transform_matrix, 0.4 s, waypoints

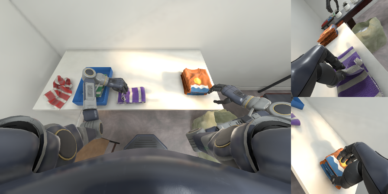R 359 -388 177, 32 19 -93, 81 46 37, 44, tips 15 17 125, 21 76 125, 4 76 126, -13 77 122, -28 79 109. L 449 146 78, 0 -33 -94, 0 94 -33, 4, tips 14 -32 126, 22 -50 126, 5 -53 128, -12 -48 122, -28 -49 109. Base. Head 0 62. Camera 97 -1 666, 47 0 -88, 0 -100 0
right matrix: -0.498 0.806 0.322 0.359 0.867 0.462 0.185 -0.388 0.001 0.371 -0.928 0.177; gripper: 0.044; thumb: 0.015 0.017 0.125; index: 0.021 0.076 0.125; middle: 0.004 0.076 0.126; ring: -0.013 0.077 0.122; little: -0.028 0.079 0.109
left matrix: -1.000 0.000 0.001 0.449 0.000 0.945 -0.328 0.146 -0.001 -0.328 -0.945 0.078; gripper: 0.004; thumb: 0.014 -0.032 0.126; index: 0.022 -0.050 0.126; middle: 0.005 -0.053 0.128; ring: -0.012 -0.048 0.122; little: -0.028 -0.049 0.109
base: 0.000 0.000 0.000
head: -0.001 1.081

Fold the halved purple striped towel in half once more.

right matrix: -0.498 0.806 0.322 0.359 0.867 0.461 0.186 -0.388 0.001 0.372 -0.928 0.177
left matrix: -1.000 0.000 0.001 0.449 0.000 0.941 -0.338 0.156 -0.001 -0.338 -0.941 0.066; gripper: 0.000; thumb: 0.017 -0.057 0.118; index: 0.020 -0.040 0.121; middle: 0.005 -0.044 0.123; ring: -0.012 -0.047 0.121; little: -0.028 -0.050 0.109
